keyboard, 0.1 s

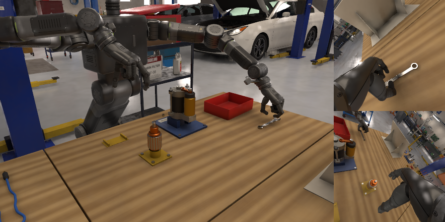R -123 232 779, 0 100 0, 97 0 -23, 93, tips 15 -7 124, 23 101 125, 6 101 126, -10 40 66, -21 39 60. L 476 480 1055, 0 100 0, -62 0 78, 14, tips 18 -27 106, 18 -67 107, 6 -44 74, -10 -40 66, -21 -39 59. Base. Camera 1312, -1 39 92, 100 2 0

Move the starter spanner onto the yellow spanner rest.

R> x1
